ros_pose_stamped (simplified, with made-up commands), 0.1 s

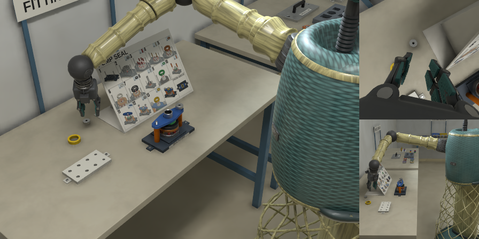R 769 -459 124, -1 -32 -95, -100 7 -1, 44. Base. Camera 590 1016 1112, -9 -81 -58, -99 11 0
pose: {position: {x: 0.7694, y: -0.4587, z: 0.1238}, orientation: {x: 0.674, y: -0.721, z: 0.112, w: 0.114}}
gripper: {position: 0.0437}
base: {forward: 0.0000, left: 0.0000, turn_left: 0.000}

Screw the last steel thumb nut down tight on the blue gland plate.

pose: {position: {x: 0.7896, y: -0.4918, z: 0.0971}, orientation: {x: 0.699, y: -0.689, z: 0.139, w: 0.132}}
